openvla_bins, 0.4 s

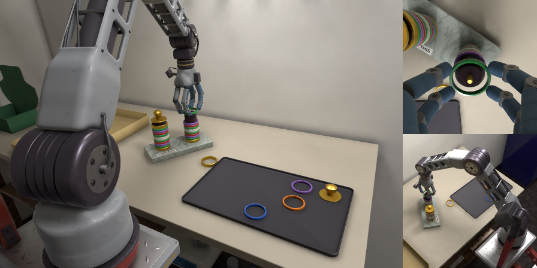R -42 -94 1048, 7 90 43, 54 -40 74, 45, tips 19 -30 146, 18 31 146, -18 30 146, -18 -29 146. Base. Camera 524, -7 -90 -44

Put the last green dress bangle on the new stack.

130 147 137 128 128 128 60 128 128 128 128 128 128 128 128 128 128 128 128 128 128 128
